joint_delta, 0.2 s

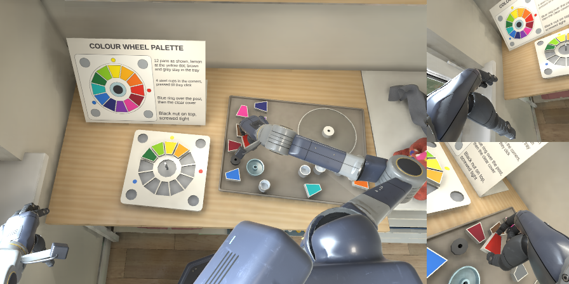R joints 67 69 -102 110 40 -59 47, 480 -217 826, 0 0 -100, 99 13 0, 25, tips 15 19 124, 15 74 125, 6 45 63, -10 42 56, -22 42 51. L joints -91 -67 145 128 83 -113 20, 316 353 1052, 0 0 -100, -100 0 0, 96, tips 15 12 123, 21 -106 124, 4 -106 125, -13 -107 122, -28 -104 102. Torso joints 526. Base. Camera 70 39 1847, 39 -13 -91, -33 -95 0

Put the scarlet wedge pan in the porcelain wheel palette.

R428524491488569561399485t501514498i502486497m500500501r500500501l501500501 L501502499501499500499500 B500500500
